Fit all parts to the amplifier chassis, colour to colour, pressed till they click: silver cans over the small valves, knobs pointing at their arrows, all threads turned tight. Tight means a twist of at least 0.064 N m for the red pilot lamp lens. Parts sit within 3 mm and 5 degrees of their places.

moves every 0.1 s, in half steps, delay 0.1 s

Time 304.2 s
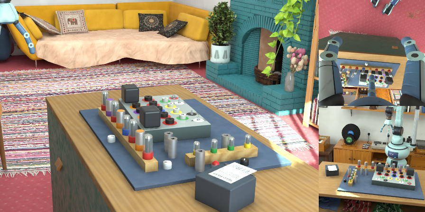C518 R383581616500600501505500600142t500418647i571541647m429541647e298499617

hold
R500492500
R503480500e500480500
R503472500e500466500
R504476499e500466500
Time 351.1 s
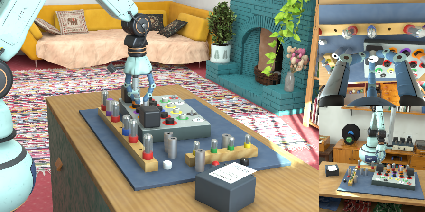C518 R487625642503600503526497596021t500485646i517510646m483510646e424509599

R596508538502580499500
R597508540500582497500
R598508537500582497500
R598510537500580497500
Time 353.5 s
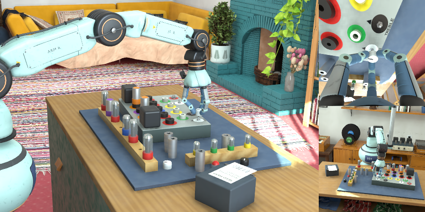C518 R536642661507600496600493502021t500484646i517511646m482510646e459561619

R498510501
R498512501
R500510500
R500510500i492495496m511496495
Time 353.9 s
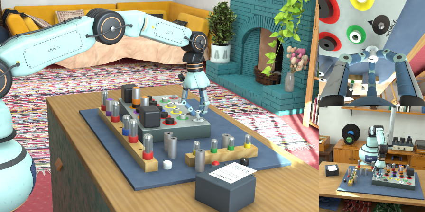C518 R535644661509599494599491505021t500484646i517511646m482510646e458560619

R500510500
R500510500
R500510500
R501508502
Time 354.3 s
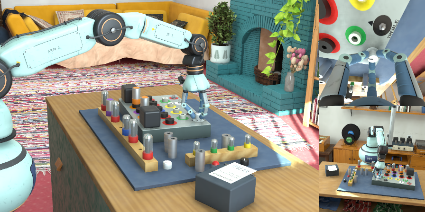C518 R535646661509599494600491505022t500484646i518510646m483511646e458561619

R501506502
R500500500t500508496i489495495m513493494
Rt500509496i488495495m514492493
hold
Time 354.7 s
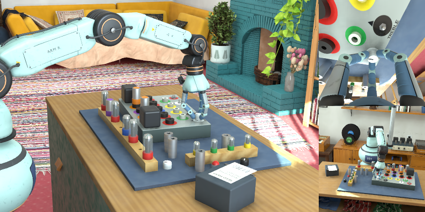C518 R535646661509599494600491505021t500485646i518510645m483510646e458561619

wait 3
Rt500508497i489495495m513494494
Rt500503499i495497498m506497498
Rt500499500i501500500m499500500
Rt500497500i502501500m498501500
Rt500496500i504502500m496502500
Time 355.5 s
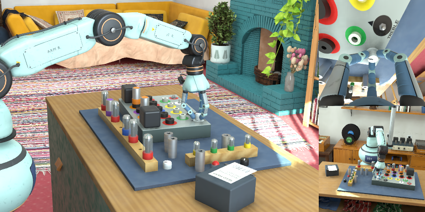C518 R535646661509599494599491505023t500484646i518511646m482511646e458561619

Rt500491500i506504500m495503500
Ri505503501
Rt500495500i501500501m498501500
hold
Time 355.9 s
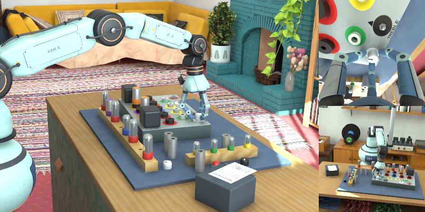C518 R535646661509599494600491505036t500475646i524514646m477513646e458561619

hold
Ri499500500
R503496500
R503492500501500502500
R503488500504500505500
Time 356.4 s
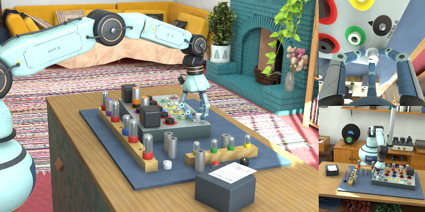C518 R536646661509599494599491505037t500474646i523513647m477513646e458562619

R502482499505502506500
R504482499506500508500
R503484500506500511500
R502490499504500509500
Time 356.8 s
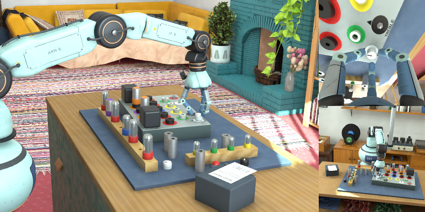C518 R536642661505600498600495504037t500474646i523513647m477513646e460564618

R502494499
R500498500501500502500
hold
R500500500
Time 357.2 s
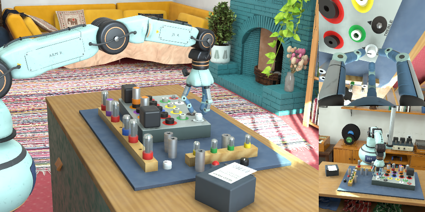C518 R536641661500600500600500504037t500474646i523513647m477513646e461567618

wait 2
Rt500505500i496497500m504498500
hold
Rt500505500i496497500m504498500
Rt500505500i495497500m504497500
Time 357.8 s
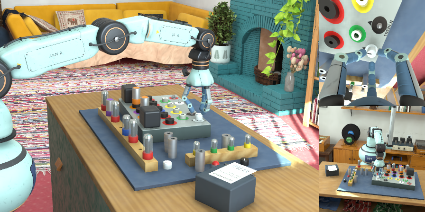C518 R536641661500600500600500504032t500476646i521512647m479513646e461568618

Rt500505500m504497500
Rt500505500i495498500m504498500
Rt500505500i495497500m504498500
Rt500505500i495497500m504498500
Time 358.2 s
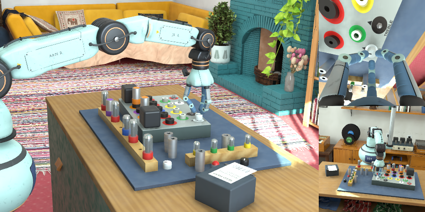C518 R536641661500600500600500504019t500484646i515509647m484509647e461568618

Rt500505500i495497500m504497500
Rt500505500i495497500m504497500
Rt500505500i495497500m504497500
Rt500505500i495497500m505498500
